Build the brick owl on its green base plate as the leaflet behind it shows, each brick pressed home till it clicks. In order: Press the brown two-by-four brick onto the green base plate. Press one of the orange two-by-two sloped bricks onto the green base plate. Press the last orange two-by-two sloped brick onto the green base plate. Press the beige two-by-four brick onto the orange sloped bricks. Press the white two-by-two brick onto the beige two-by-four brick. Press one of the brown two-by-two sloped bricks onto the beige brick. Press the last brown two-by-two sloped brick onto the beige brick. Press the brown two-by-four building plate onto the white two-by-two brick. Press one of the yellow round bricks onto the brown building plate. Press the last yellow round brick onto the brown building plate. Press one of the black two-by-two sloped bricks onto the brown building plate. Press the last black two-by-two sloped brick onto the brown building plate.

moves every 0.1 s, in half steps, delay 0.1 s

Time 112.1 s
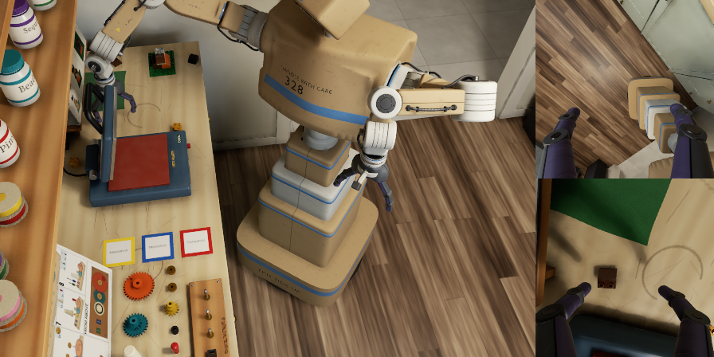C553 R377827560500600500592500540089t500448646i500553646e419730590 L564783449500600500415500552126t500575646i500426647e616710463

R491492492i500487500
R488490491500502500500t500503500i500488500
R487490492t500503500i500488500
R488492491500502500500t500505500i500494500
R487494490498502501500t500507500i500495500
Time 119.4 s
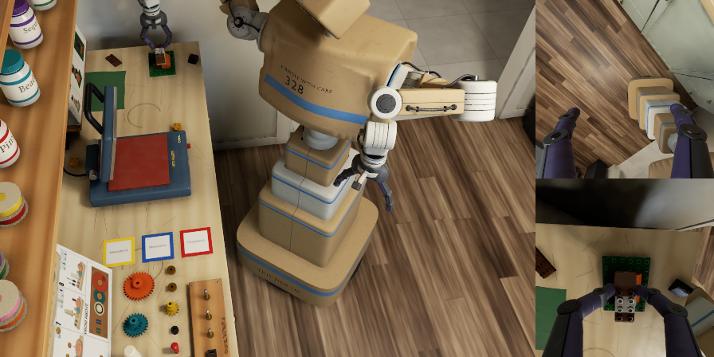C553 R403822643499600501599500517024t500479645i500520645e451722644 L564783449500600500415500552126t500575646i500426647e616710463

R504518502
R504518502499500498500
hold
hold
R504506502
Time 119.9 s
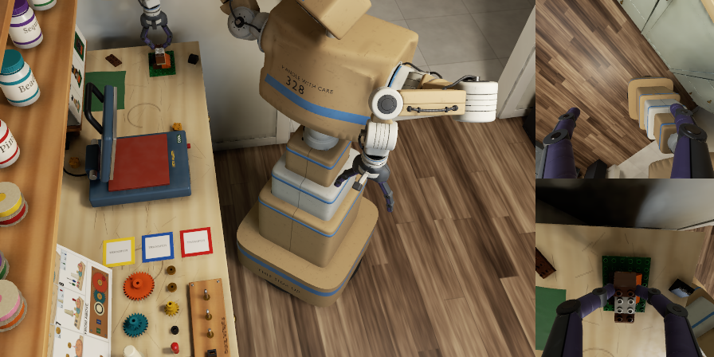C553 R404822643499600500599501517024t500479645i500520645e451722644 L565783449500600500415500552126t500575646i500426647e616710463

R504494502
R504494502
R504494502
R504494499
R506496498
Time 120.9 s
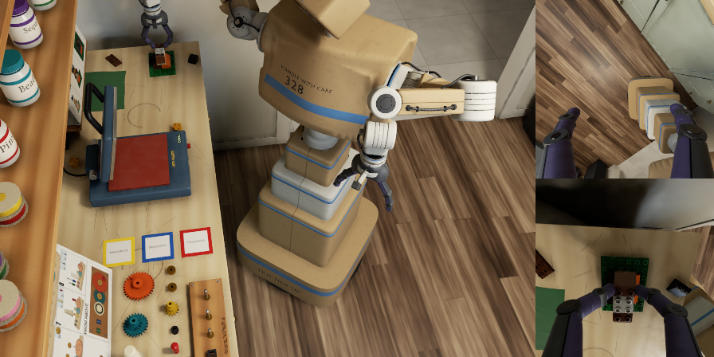C553 R404822643500600500599500517025t500479645i500520645e452721644 L564783449500600500415500552126t500575646i500426647e616710463

R499496498
R500498497
R503498498
R504498499
R504500502
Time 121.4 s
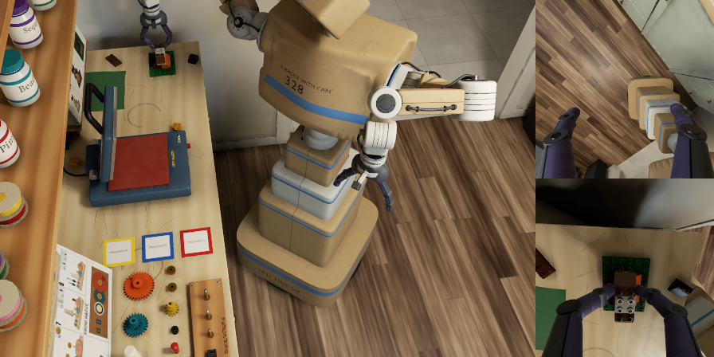C553 R404822643500600500599500517025t500479645i500520645e452721644 L564783449500600500415500552126t500575646i500426647e616710463

R504506502
R504512502
R504518502
R503514500
R503514500
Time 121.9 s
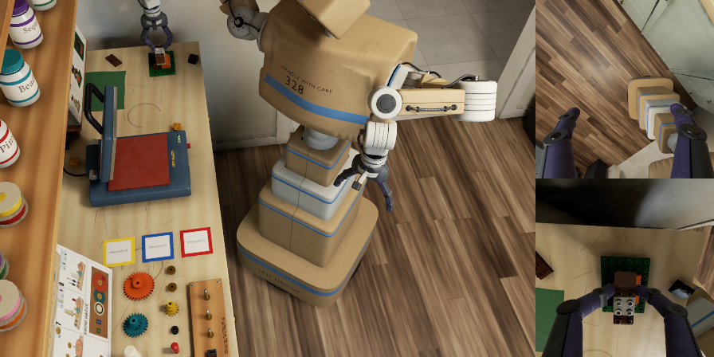C553 R404823643500600500599500517024t500479645i500520645e451722644 L564783449500600500415500552126t500575646i500426647e616710463

hold
hold
R504504502t500515495i500477492
R504496502t500499500i500499500
R501496502t500498500i500502500
R501492502t500498500i500502500
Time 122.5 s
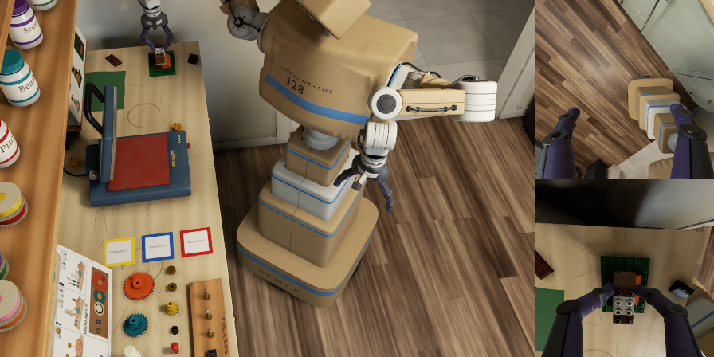C553 R404823643500600500599500517028t500477645i500521646e451722644 L564783449500600500415500552126t500575646i500426647e616710463

R503478500
R498462501
R472458499500488500500i500501500
R440468497500476500500t500499500i500502500
R414496494500468500500t500498501i500503501
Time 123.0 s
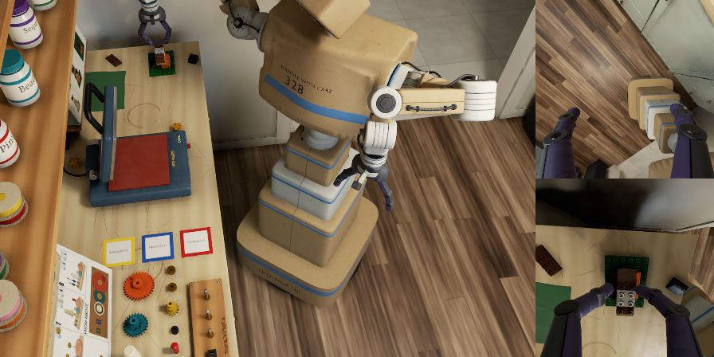C553 R400816643500600500598500522031t500476645i500523646e448719639 L564783449500600500415500552126t500575646i500426647e616710463

R399522495500462500500
R394536494500460500500t500498501
R396536495500462503500i500501500
R412532496501468504500
R432526499501474504500
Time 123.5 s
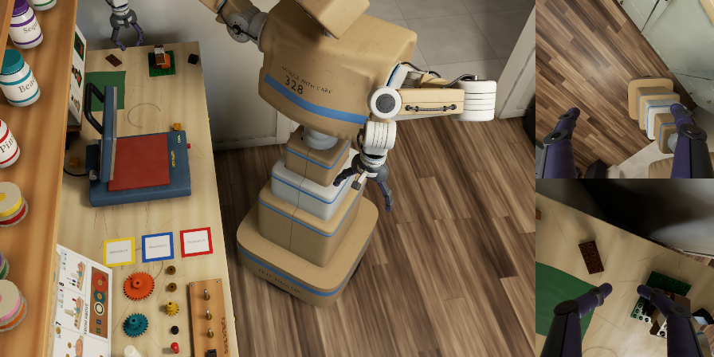C553 R373823641501600499585499553036t500473646i500526647e425735624 L564783449500600500415500552126t500575646i500426647e616710463

R440522500501474504500
R453524500500476503500
R464526499500480503500
R481518502501488502500
hold
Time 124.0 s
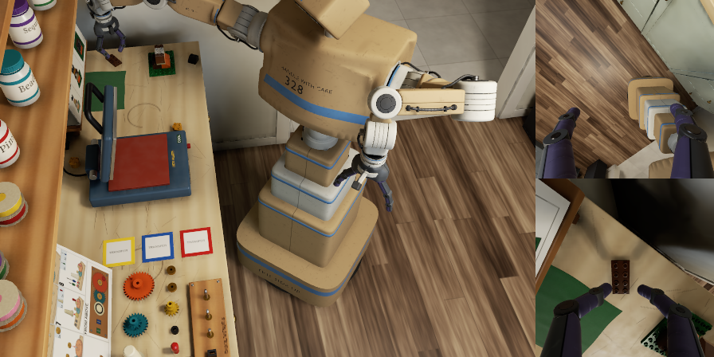C553 R360830641501600500573499569036t500473646i500526646e419750616 L564783449500600500415500552126t500575646i500426647e617710463

hold
hold
R504504499
R506512498
R506512498
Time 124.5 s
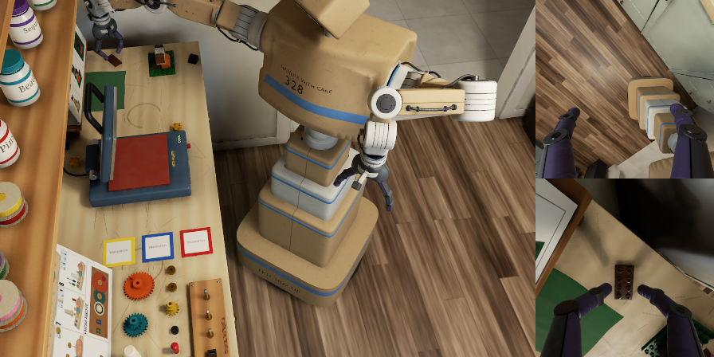C553 R359831640500600500572500569036t500473646i500526646e419751616 L564783449500600500415500552126t500575646i500426647e616710463

R504508499
R503502500
hold
hold
R504496499
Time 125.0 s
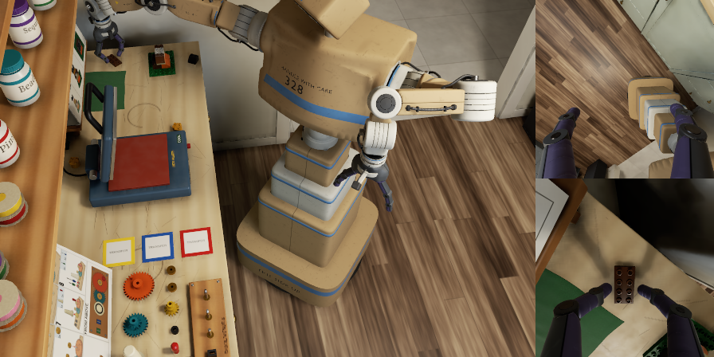C553 R359833640500600500572500569036t500473646i500526646e418752616 L564783449500600500415500552126t500575646i500426647e616710463

Rt500505500i500495500
hold
Rt500505500
Rt500505500i500495500
Rt500505500i500495500
Rt500505500
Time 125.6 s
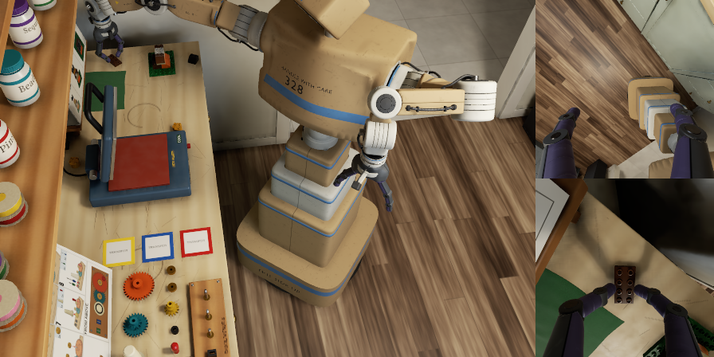C553 R359833640500600500572500569022t500481646i500519646e418752616 L564783449500600500415500552126t500575646i500426647e616710463

Rt500505500i500495500
Rt500505500i500495500
Rt500505500i500495500
Rt500505500i500495500
Rt500505500i500495500
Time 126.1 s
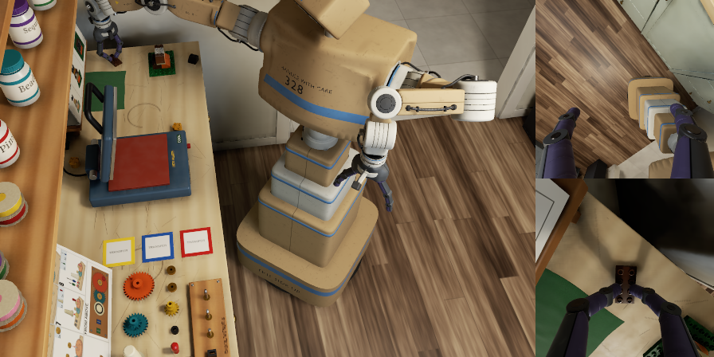C553 R359833640500600500572500569009t500488646i500514647e418752616 L564783449500600500415500552126t500575646i500426647e616710463

Rt500505500i500500499
Rt500506500
Rt500504498i500493497
Rt500506496i500486495
Rt500508495i500481493
hold
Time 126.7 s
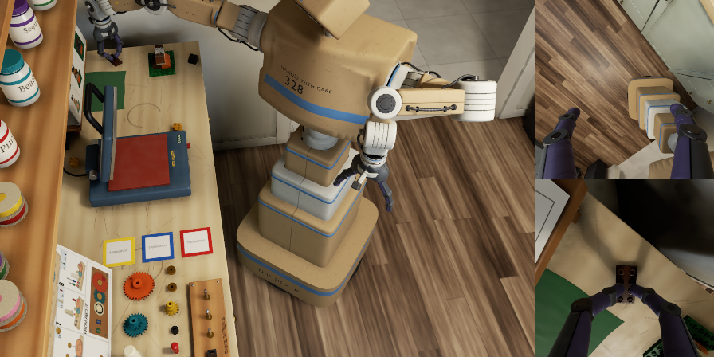C553 R359833640500600500572500569006t500491646i500513647e418752616 L564783449500600500415500552126t500575646i500426647e616710463

hold
R504494499
R504492499
R504490502
R506478501
R507466500498504501500
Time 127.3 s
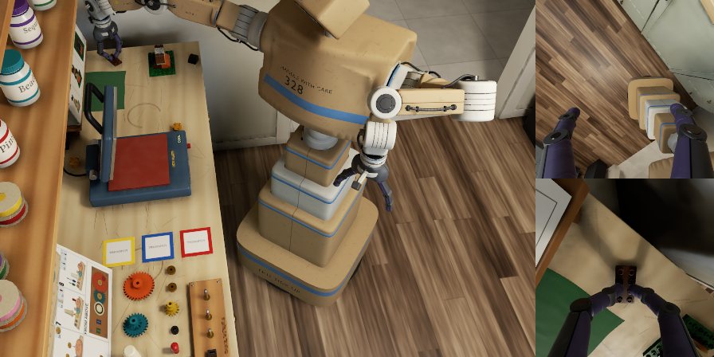C553 R359832640500600500572500569006t500491646i500513647e419750616 L564783449500600500415500552126t500575646i500426647e616710463

R525458496498512501500
R546456495500518500500
R562454493500522500500
R574462495502522499500
R579470496500524497500
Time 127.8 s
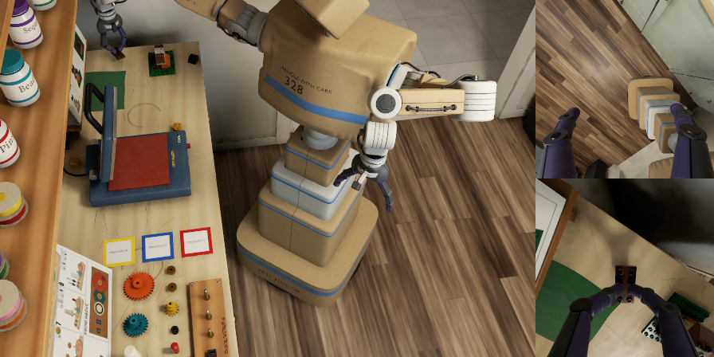C553 R368822639498600500581502559006t500491646i500513647e426734624 L564783449500600500415500552126t500575646i500426647e616710463

R586472496500528497500
R600470493500532497500e575454564
R608468492500536497500
R610468490500538497500
R598476492499536498500
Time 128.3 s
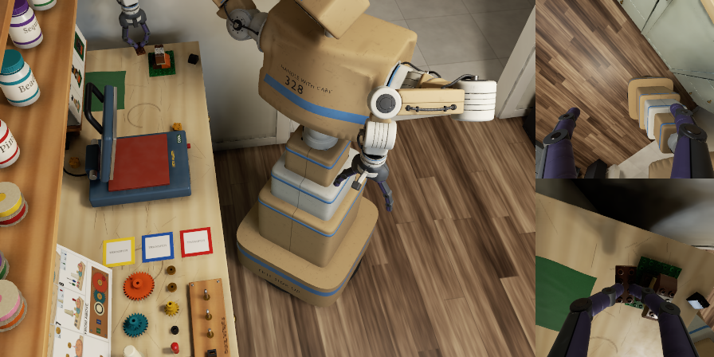C553 R392816637499600500594501534006t500491646i500513647e447722641 L564783449500600500415500552126t500575646i500426647e616710463

R571490495499528498500
R543500498498520497500 L501498502
R519502498
hold
hold
